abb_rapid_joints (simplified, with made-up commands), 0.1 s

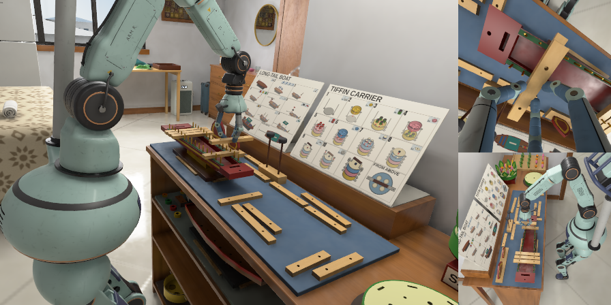R joints -7 16 113 -2 43 -81, 425 54 168, 0 -1 -100, 0 100 -1, 28, tips 0 -24 147, 18 11 148, -18 12 147. Torso joints 289. Base. Camera -144 -860 501, 49 80 -34, 86 -50 7
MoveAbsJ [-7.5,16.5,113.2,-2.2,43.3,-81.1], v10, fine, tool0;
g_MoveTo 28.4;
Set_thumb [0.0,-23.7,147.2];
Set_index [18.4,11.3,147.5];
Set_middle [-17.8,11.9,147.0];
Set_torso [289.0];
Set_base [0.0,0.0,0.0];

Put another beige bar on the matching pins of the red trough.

MoveAbsJ [-14.1,16.1,112.7,-2.6,44.4,-74.3], v300, fine, tool0;
g_MoveTo 13.5;
Set_thumb [0.0,-13.7,143.3];
Set_index [14.8,3.9,145.3];
Set_middle [-15.8,7.0,145.7];
